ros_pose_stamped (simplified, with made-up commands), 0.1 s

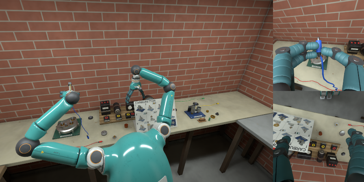R 331 -171 413, 0 0 -100, 0 100 0, 126, tips 0 -75 146, 12 74 147, -12 74 147. L 481 276 501, 95 5 -32, -2 -98 -20, 5, tips 0 14 130, 12 -7 130, -12 -10 132. Base. Camera -494 281 971, 77 -43 -46, -48 -88 1
right_pose: {position: {x: 0.3307, y: -0.1709, z: 0.4132}, orientation: {x: 0.000, y: 1.000, z: 0.002, w: 0.000}}
right_gripper: {position: 0.1261}
right_thumb: {thumb_x: 0.0000, thumb_y: -0.0749, thumb_z: 0.1456}
right_index: {index_x: 0.0115, index_y: 0.0736, index_z: 0.1467}
right_middle: {middle_x: -0.0115, middle_y: 0.0736, middle_z: 0.1467}
left_pose: {position: {x: 0.4806, y: 0.2758, z: 0.5011}, orientation: {x: -0.810, y: 0.068, z: -0.577, w: 0.078}}
left_gripper: {position: 0.0048}
left_thumb: {thumb_x: 0.0000, thumb_y: 0.0135, thumb_z: 0.1298}
left_index: {index_x: 0.0115, index_y: -0.0071, index_z: 0.1301}
left_middle: {middle_x: -0.0115, middle_y: -0.0097, middle_z: 0.1316}
base: {forward: 0.0000, left: 0.0000, turn_left: 0.000}

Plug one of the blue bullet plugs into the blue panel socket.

right_pose: {position: {x: 0.3309, y: -0.1694, z: 0.4132}, orientation: {x: 0.000, y: 1.000, z: 0.001, w: 0.000}}
left_pose: {position: {x: 0.4810, y: 0.2774, z: 0.5006}, orientation: {x: -0.811, y: 0.067, z: -0.577, w: 0.077}}
left_gripper: {position: 0.0017}
left_thumb: {thumb_x: 0.0000, thumb_y: 0.0114, thumb_z: 0.1285}
left_index: {index_x: 0.0115, index_y: -0.0070, index_z: 0.1303}
left_middle: {middle_x: -0.0115, middle_y: -0.0062, middle_z: 0.1297}
base: {forward: 0.0017, left: -0.0246, turn_left: -0.031}
